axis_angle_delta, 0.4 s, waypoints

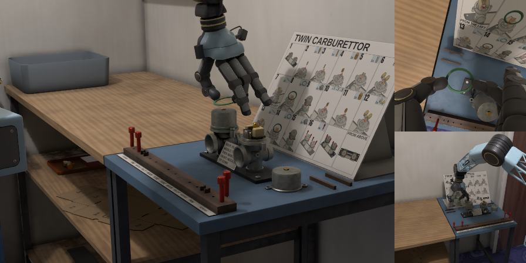R 843 245 921, 18 -1 -98, 5 -100 2, 50, tips 0 -38 160, 30 106 172, 0 35 161, -30 96 175. Base. Camera -172 -953 1232, 59 77 -24, 79 -62 -3

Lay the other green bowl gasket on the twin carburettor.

position: -6.3 -13.2 2.4; rotation: 0.24 0.92 -0.31 7.3; gripper: 3.6; thumb: 0.0 0.6 -0.2; index: 0.0 0.3 -0.2; middle: 0.0 -0.8 -0.3; ring: 0.0 0.0 0.0
base: 0.0 0.0 0.0
